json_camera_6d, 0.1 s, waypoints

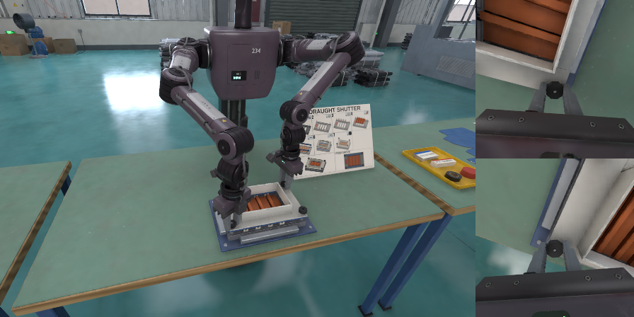R -18 201 759, -3 84 54, 72 -35 59, 26. L 179 96 935, -3 84 54, -45 -49 74, 26. Base. Camera 1449, 3 -84 -54
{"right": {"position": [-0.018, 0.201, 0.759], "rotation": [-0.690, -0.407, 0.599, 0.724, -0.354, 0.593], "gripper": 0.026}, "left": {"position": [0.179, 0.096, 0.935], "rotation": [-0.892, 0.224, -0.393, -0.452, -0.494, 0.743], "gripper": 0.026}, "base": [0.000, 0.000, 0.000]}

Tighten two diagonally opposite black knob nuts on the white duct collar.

{"right": {"position": [-0.018, 0.201, 0.760], "rotation": [-0.590, -0.451, 0.670, 0.807, -0.298, 0.510], "gripper": 0.000}, "left": {"position": [0.179, 0.095, 0.935], "rotation": [-0.890, 0.224, -0.398, -0.456, -0.492, 0.742], "gripper": 0.000}, "base": [0.000, 0.000, 0.000]}
